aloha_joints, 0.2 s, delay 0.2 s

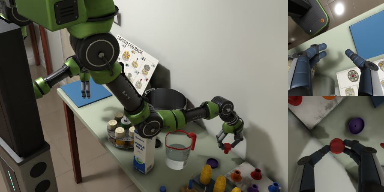R joints 22 22 69 -15 -54 -156, 616 -468 941, 0 0 -100, -74 67 0, 31, tips 0 -23 145, 12 26 146, -12 24 146. L joints -8 -21 128 -33 -84 -125, 363 240 1004, 0 0 -100, 64 77 0, 48, tips 0 33 145, 12 -32 146, -12 -32 147. Torso joints 785. Base. Camera -398 -859 1902, 61 55 -57, 69 -72 3
[-0.144, -0.371, 2.241, -0.582, -1.471, -2.184, 0.38, 0.000, 0.033, 0.145, 0.012, -0.032, 0.146, -0.012, -0.032, 0.147, 0.392, 0.387, 1.211, -0.269, -0.942, -2.718, 0.25, 0.000, -0.023, 0.145, 0.012, 0.026, 0.146, -0.012, 0.024, 0.146, 0.785, 0.000, 0.000, 0.000]

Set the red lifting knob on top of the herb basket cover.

[-0.144, -0.371, 2.241, -0.582, -1.470, -2.184, 0.38, 0.000, 0.033, 0.145, 0.012, -0.031, 0.146, -0.012, -0.032, 0.147, 0.319, 0.279, 1.586, -0.205, -1.190, -2.836, 0.13, 0.000, -0.002, 0.136, 0.012, 0.006, 0.140, -0.012, 0.006, 0.140, 0.784, 0.000, 0.000, 0.000]
